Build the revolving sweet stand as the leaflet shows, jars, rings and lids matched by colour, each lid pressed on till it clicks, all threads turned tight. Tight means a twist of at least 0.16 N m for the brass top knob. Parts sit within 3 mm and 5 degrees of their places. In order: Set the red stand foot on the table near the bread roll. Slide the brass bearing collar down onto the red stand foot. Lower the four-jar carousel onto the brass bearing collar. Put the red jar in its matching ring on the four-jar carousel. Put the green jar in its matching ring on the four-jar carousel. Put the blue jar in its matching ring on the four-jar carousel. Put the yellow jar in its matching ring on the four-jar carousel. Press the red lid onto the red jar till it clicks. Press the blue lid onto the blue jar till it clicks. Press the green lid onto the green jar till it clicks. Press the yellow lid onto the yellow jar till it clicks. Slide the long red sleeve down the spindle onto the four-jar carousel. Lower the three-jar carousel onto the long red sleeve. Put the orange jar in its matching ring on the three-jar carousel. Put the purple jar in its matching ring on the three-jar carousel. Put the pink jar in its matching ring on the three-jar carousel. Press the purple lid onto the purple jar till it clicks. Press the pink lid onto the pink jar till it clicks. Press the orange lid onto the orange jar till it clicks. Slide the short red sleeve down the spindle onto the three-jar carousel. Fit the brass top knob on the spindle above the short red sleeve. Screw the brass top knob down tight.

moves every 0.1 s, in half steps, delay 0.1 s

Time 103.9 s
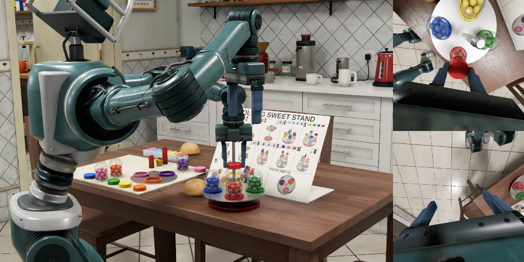C510 R527548574499600500462499592110e493526515 L526603678500600500600500497044e469540726

L498528502
L500522500
L500520500
L500520500e502504498
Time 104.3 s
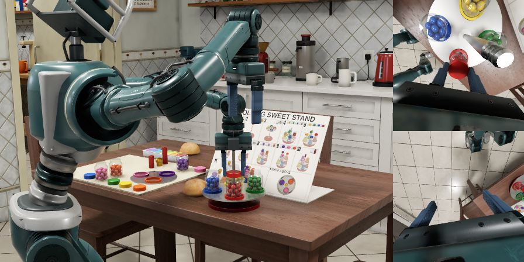C510 R527548574499600500462499592110e493526515 L526610679500600500600500497044e469544726

L500520500e502502498
L500520502
L500526502
L498532502
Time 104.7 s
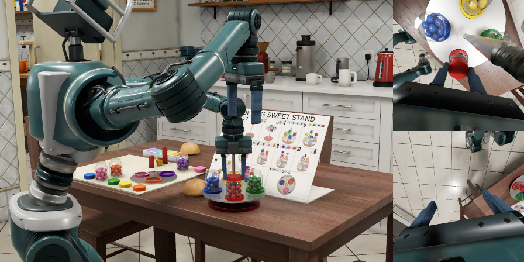C510 R527548573500600501462499592110e493526515 L526612678500600500600500497044e470544725

L499530504
hold
hold
L499520506
L499512506
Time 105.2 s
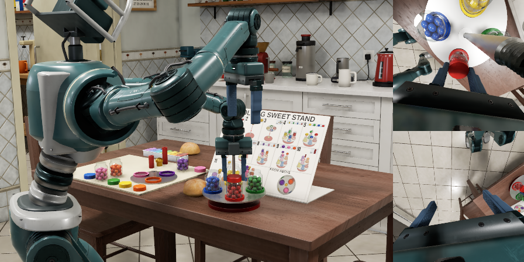C510 R526548573500600501462499592110e493526515 L526612678500600500600500497044e470545725

L499502504
L499496504500500500515
L499496504
hold
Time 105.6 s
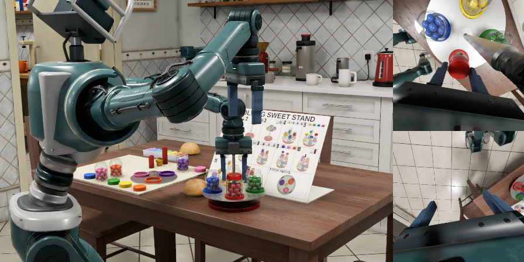C510 R527548574499600500462499592110e493526515 L526612679500600499600500497055e469545726

hold
L500496500
L500482500
L495466503
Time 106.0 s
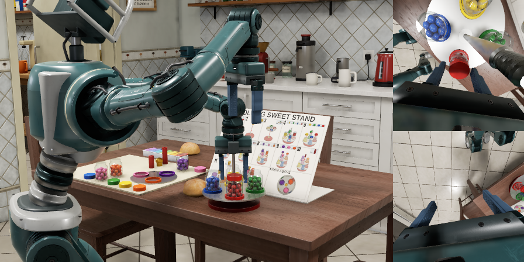C510 R527548574499600500462499592110e493526515 L526611679500600500600500497059e469544726

L475458516
L453460529
L434464545e451472560
L422470558
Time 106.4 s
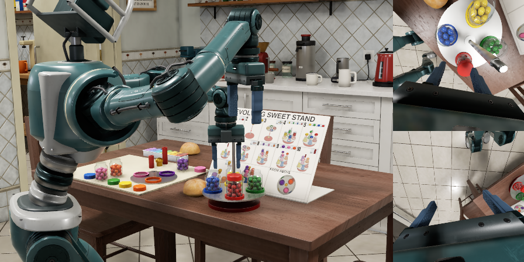C510 R527548574499600500462499592110e493526515 L519603683500600500600500497059e465540731

L418478567500498500500
L419484571500496502500
L419488573500492502500
L419492573500490502500
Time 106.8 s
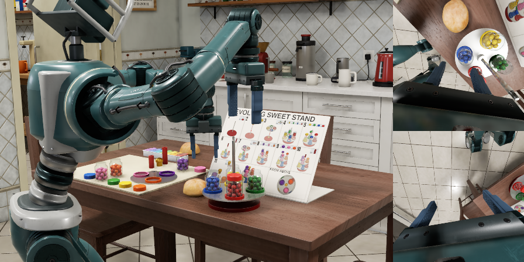C510 R527548574499600500462499592110e492526515 L502598697500600500600500499059e450537746

L421496572500488500500e402498548
L421498572500488500500e396496541
L420502575500488502500e393504533
L420504575500488502500e391506524
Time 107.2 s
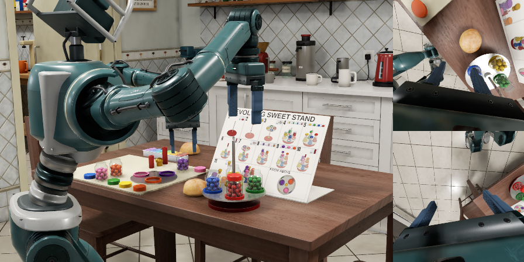C510 R527548574499600500462499592110e493526515 L484597712501600500600499508059e428536757

L418506573500488502500
L419508573500488502500
L419510573500488502500
L419512571500490500500
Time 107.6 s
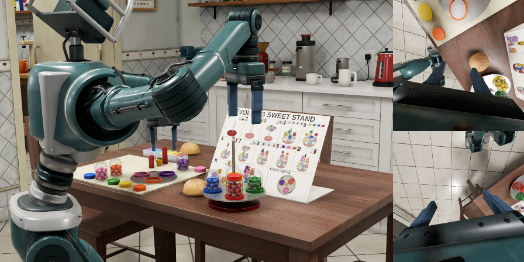C510 R527548574499600500462499592110e493526515 L467598728500600500599500517059e403538761

L419512571500490500500
L417514571500488502500
L419516569502488502500
L416518567502488502500
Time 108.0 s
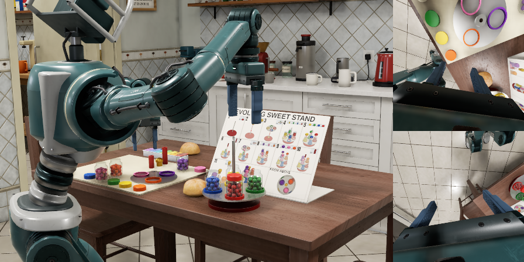C510 R527548574499600500462499592110e493526515 L449601743500600499597500525059e378541756

L414518568500488500500e411512450
L416520565500488500500
L415524563502488500500
L415526561502488502500
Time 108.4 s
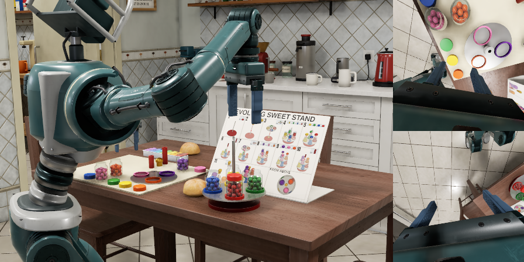C510 R527548574499600500462499592110e493526515 L431606756500600499594500533059e359543746

L413526560500488502500e451504455
L412530558500488500500e456504456
L413534551500488500500e463504459
L414538547500488502500e468502464
